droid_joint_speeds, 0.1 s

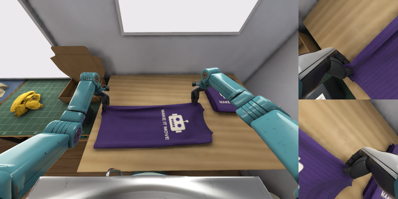R joints 64 28 -56 47 58 -82 12, 543 -314 46, -60 0 -80, 80 1 -60, 0, tips 16 42 122, 20 57 125, 4 56 125. L joints 45 14 -11 64 18 -102 3, 503 290 44, -63 -1 -78, -78 -1 63, 0, tips 15 -43 123, 21 -56 126, 4 -53 124. Torso joints 315. Base. Head 0 52. Camera 141 0 604, 62 0 -79, 0 -100 0

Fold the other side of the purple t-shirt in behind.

[0.09, -0.22, -0.03, -0.48, -0.04, 0.11, -0.19, 1.00, 0.000, 0.000, 0.000, 0.000, 0.000, 0.000, 0.000, 0.000, 0.000, 0.12, -0.04, -0.03, -0.32, -0.02, 0.13, -0.05, 1.00, 0.000, 0.000, 0.000, 0.000, 0.000, 0.000, 0.000, 0.000, 0.000, 0.000, 0.000, 0.000, 0.00, 0.00, 0.00]
